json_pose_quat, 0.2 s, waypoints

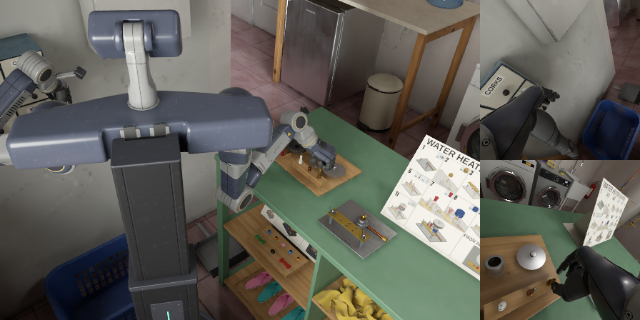R 306 -564 90, 12 -5 -99, -36 -93 0, 8, tips 15 30 124, 15 63 126, 7 44 74, -10 40 66, -21 39 60. L 402 260 338, 0 0 -100, -100 0 0, 96, tips 15 12 123, 21 -106 124, 4 -106 125, -13 -107 122, -28 -102 104. Base. Camera -824 -51 1102, 76 -15 -64, -17 -98 2
{"right": {"position": [0.306, -0.564, 0.090], "rotation": [0.011, 0.981, -0.184, 0.063], "gripper": 0.008, "thumb": [0.015, 0.030, 0.124], "index": [0.015, 0.063, 0.126], "middle": [0.007, 0.044, 0.074], "ring": [-0.010, 0.040, 0.066], "little": [-0.021, 0.039, 0.060]}, "left": {"position": [0.402, 0.260, 0.338], "rotation": [0.001, 0.707, -0.707, -0.001], "gripper": 0.096, "thumb": [0.015, 0.012, 0.123], "index": [0.021, -0.106, 0.124], "middle": [0.004, -0.106, 0.125], "ring": [-0.013, -0.107, 0.122], "little": [-0.028, -0.102, 0.104]}, "base": [0.000, 0.000, 0.000]}

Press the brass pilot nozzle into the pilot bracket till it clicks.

{"right": {"position": [0.306, -0.563, 0.070], "rotation": [0.012, 0.981, -0.184, 0.064], "thumb": [0.015, 0.030, 0.125], "ring": [-0.010, 0.040, 0.067]}, "left": {"position": [0.402, 0.260, 0.339], "little": [-0.028, -0.104, 0.102]}}
